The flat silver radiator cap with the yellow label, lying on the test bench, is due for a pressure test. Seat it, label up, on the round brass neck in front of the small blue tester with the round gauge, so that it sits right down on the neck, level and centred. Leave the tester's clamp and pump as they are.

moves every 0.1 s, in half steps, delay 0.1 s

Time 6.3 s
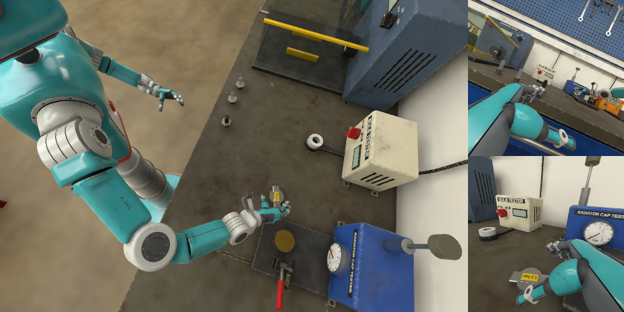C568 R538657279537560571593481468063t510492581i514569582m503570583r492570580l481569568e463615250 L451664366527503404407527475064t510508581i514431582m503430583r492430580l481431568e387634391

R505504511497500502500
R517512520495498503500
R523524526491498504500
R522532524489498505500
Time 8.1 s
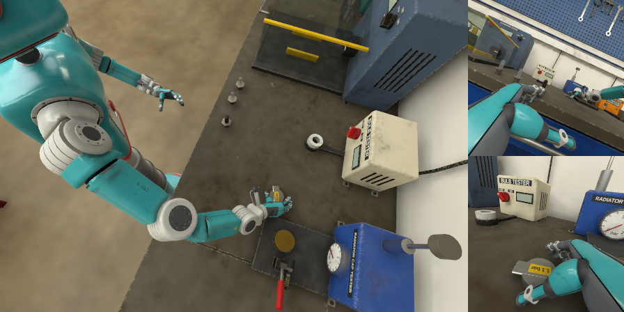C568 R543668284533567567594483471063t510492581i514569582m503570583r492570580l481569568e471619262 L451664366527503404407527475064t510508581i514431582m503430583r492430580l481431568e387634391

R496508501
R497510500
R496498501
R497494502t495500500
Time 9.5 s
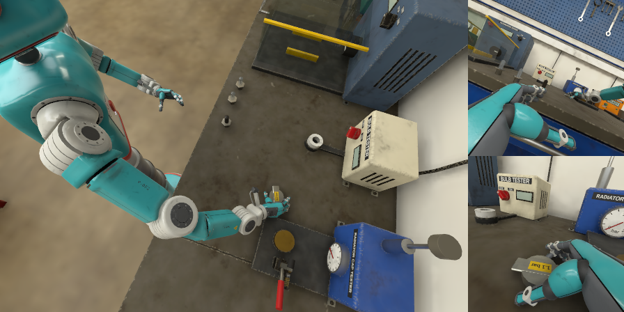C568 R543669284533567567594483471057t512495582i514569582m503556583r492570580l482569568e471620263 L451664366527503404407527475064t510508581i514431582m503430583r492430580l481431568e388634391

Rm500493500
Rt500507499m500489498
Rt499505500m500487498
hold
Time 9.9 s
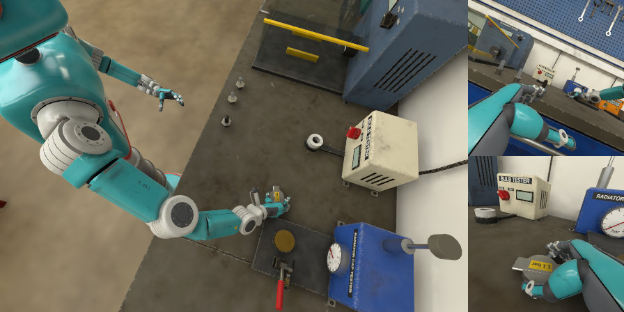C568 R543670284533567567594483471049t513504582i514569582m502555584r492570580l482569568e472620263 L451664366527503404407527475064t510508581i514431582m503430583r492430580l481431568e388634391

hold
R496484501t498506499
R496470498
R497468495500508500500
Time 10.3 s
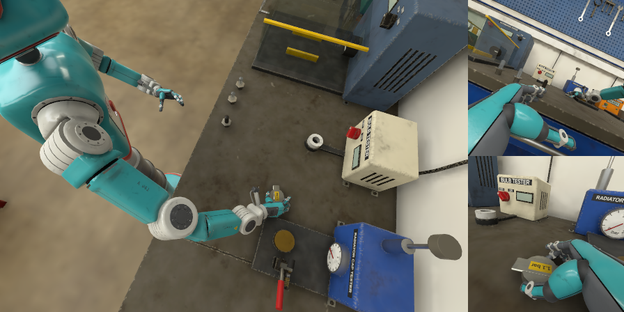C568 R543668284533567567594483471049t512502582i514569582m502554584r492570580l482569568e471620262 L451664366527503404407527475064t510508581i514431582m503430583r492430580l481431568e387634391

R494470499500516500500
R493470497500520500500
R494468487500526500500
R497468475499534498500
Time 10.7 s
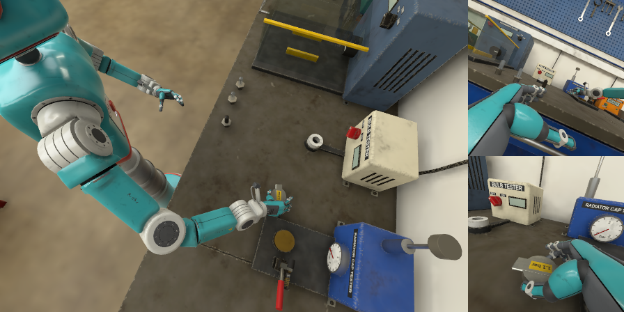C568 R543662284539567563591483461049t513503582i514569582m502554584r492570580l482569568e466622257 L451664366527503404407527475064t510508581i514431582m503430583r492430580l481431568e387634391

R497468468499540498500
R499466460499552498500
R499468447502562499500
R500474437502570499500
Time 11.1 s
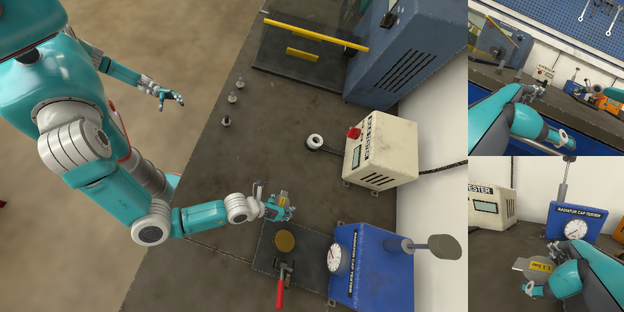C568 R543655274560567543569483430049t513503582i514569582m501554584r492570580l482569568e456635265 L451664366527503404407527475064t510508581i514431582m503430583r492430580l481431568e388634391

R500482437500570500500
R501490438499570498500
R502496443499568498500e533498555
R503502452500564500500e540486543
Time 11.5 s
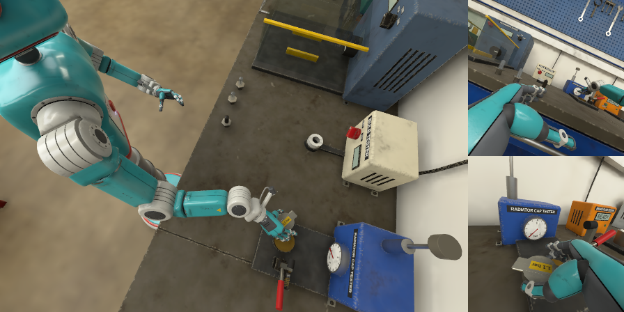C568 R544653262573567513533482407049t513503582i514569582m501554584r492570580l482569568e458639275 L451664366527503404407527475064t510508581i514431582m503430583r492430580l481431568e388634391

R502504462500556500500
R502508472499542498500
R501512480499530498500
R498512487499516498500
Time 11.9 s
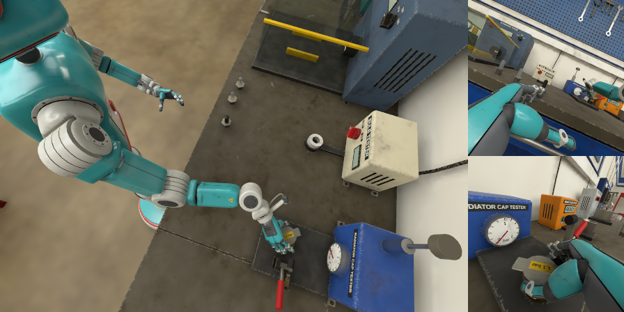C568 R544655254573567486498482402049t513503582i514569582m501554584r492570580l482569568e465636282 L451664366527503404407527474064t510508581i514431582m503430583r492430580l481431568e387634391

R498510494
R498506497
hold
hold
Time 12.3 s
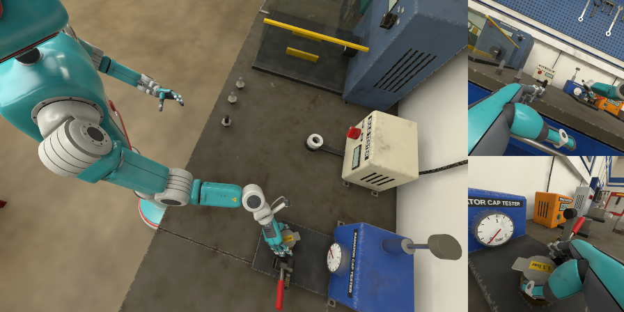C568 R544658252573567483493482402049t513503582i514569582m501554584r492570580l482569568e467634283 L451664366527503404407527475064t510508581i514431582m503430583r492430580l481431568e387634391

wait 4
R499498498
hold
hold
hold
Rr500494500l500495503
Rr500493501
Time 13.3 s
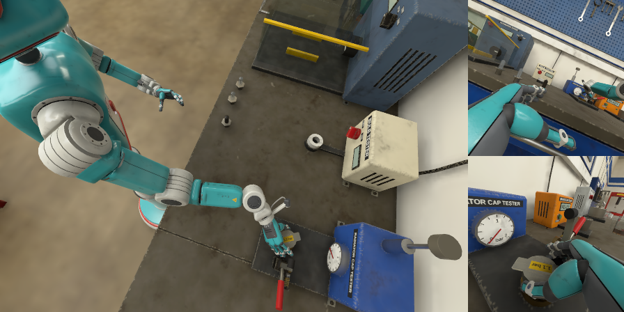C568 R545658252573567483493482402049t513503582i514569582m501554584r492570580l482569568e468634283 L451664366527503404407527475064t510508581i514431582m503430583r492430580l481431568e387634391

Rr500493500
Rr500495500
hold
hold
hold
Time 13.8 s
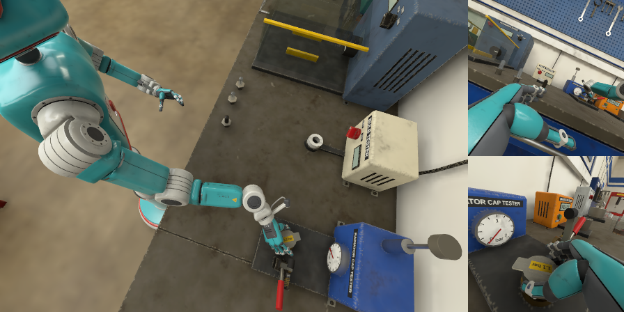C568 R545658252573567483493482402049t513503582i514569582m501554584r492561580l482564570e468634283 L451664366527503404407527475064t510508581i514431582m503430583r492430580l481431568e387634391

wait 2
R497500500
R495502496
R494506495
R494508495
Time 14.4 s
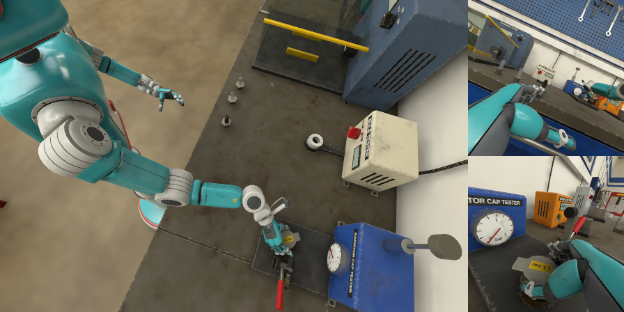C568 R544658251573567483493482402049t513503582i514569582m501554584r492561580l482564570e468634282 L451664366527503404407527475064t510508581i514431582m503430583r492430580l481431568e387634391

R495508496
R497508500
R496508501
R496508501
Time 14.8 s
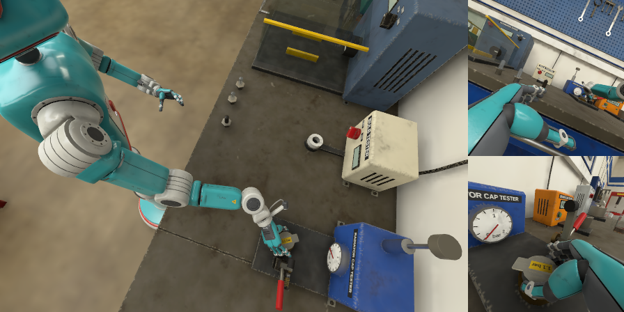C568 R544661251573567483493482402049t513503582i514569582m501554584r492561580l482564570e467634282 L451664366527503404407527475064t510508581i514431582m503430583r492430580l481431568e387634391

R497508500
R497504500
R497498500
hold
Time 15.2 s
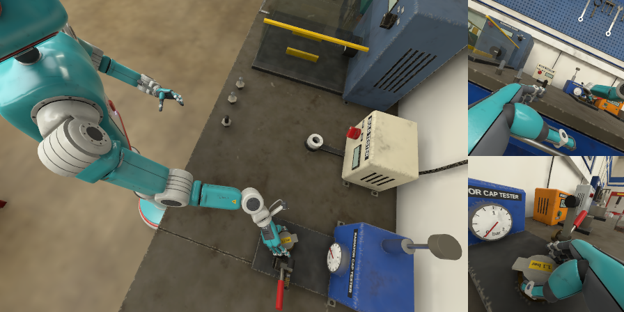C568 R544662251573566483493482402049t513503582i514569582m502554584r492561580l482564570e468633282 L451664366527503404407527475064t510508581i514431582m503430583r492430580l481431568e387634391

hold
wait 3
Rt499501500m500494499
Rt502487499m500513500
Rt504487499m500515500
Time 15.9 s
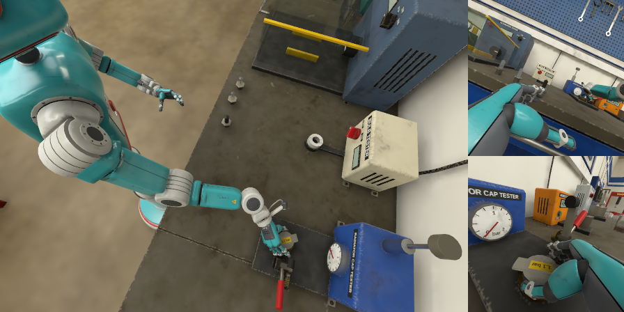C568 R544662251573567483493482402049t513503582i514569582m502554584r492561580l482564570e468634282 L451664366527503404407527475064t510508581i514431582m503430583r492430580l481431568e387634391

Rt505488498m500515499
Rt500493497
Rt497499500m501500499
Rt496502501m501497499
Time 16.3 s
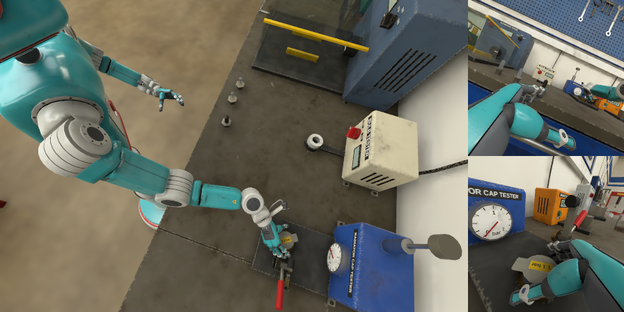C568 R544662251573567483493482402063t517489580i514569582m502570584r492561580l482564570e468634282 L451664366527503404407527475064t510508581i514431582m503430583r492430580l481431568e387634391

Rt498504502
hold
hold
R496486501
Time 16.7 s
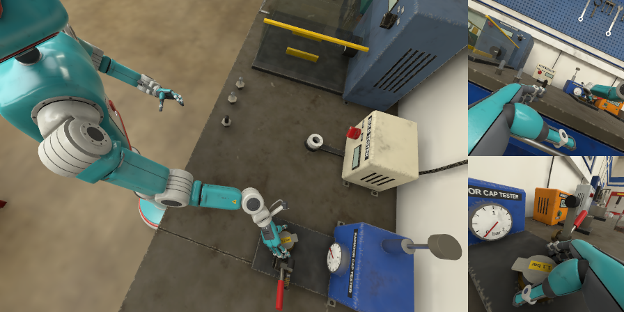C568 R544662251573567483493482402063t513491581i514569582m503567583r492561580l482564570e468634282 L451664366527503404407527475064t510508581i514431582m503430583r492430580l481431568e387634391

R494474502
R492460506
R484452509500498500500
R468450513500486497500
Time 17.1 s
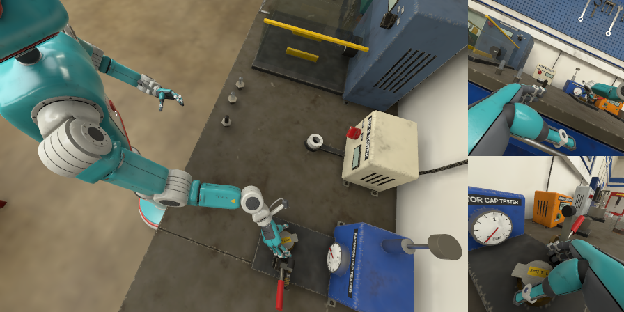C568 R543656252573567483493482402063t513492581i514569582m503567583r492561580l482564570e465636283 L451664366527503404407527475064t510508581i514431582m503430583r492430580l481431568e387634391

R449452518501474494500
R426456523501464492500
R412460525501462492500
R414468521500468493500
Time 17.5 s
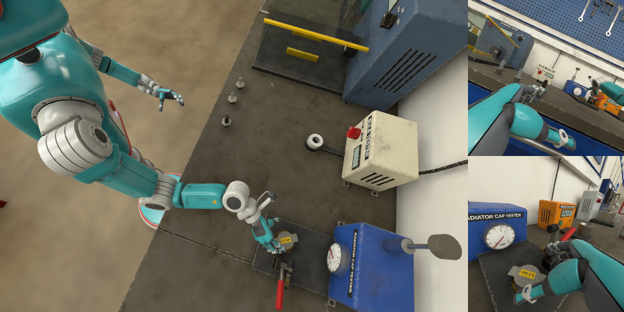C568 R534648256576564495508483402063t513492581i514569582m503567583r492561580l482564570e454642280 L451664366527503404407527475064t510508581i514431582m503430583r492430580l481431568e387634391

R431478516498478494500e427508473
R454486510499488496500
R472494505500492497500
R487498502
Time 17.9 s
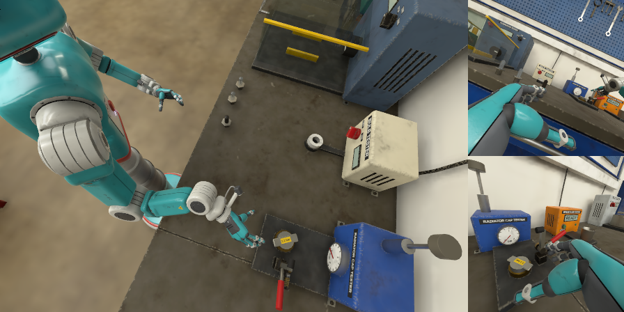C568 R520643260578561508525482405063t513492581i514569582m503567583r492561580l482564570e438645275 L451664366527503404407527475064t510508581i514431582m503430583r492430580l481431568e388634391

hold
R497498500
hold
hold
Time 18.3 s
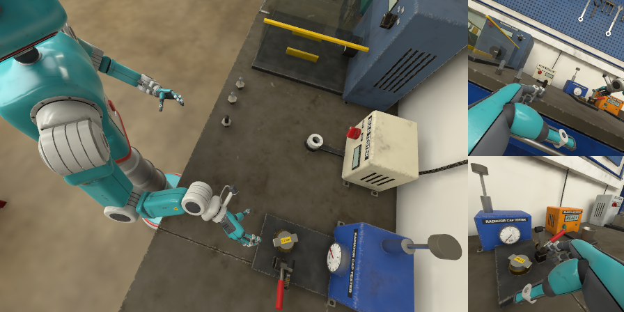C568 R518643260579561510526482405063t513492581i514569582m503567583r492561580l482564570e436645275 L451664366527503404407527475064t510508581i514431582m503430583r492430580l481431568e388634391

hold
hold
R499500498
hold
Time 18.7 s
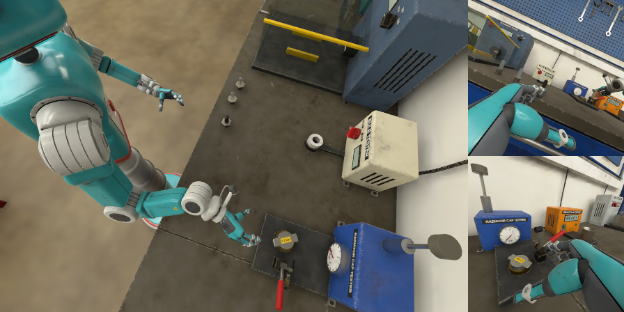C568 R518643260579561510526482405063t513492581i514569582m503567583r492561580l482564570e436645275 L451664366527503404407527475064t510508581i514431582m503430583r492430580l481431568e388634391

R499500498
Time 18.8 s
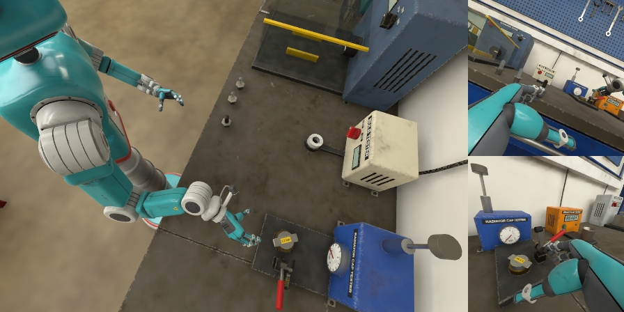C568 R518643260579561510526482405063t513492581i514569582m503567583r492561580l482564570e436645275 L451664366527503404407527475064t510508581i514431582m503430583r492430580l481431568e388634391

hold
hold
hold
hold
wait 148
done
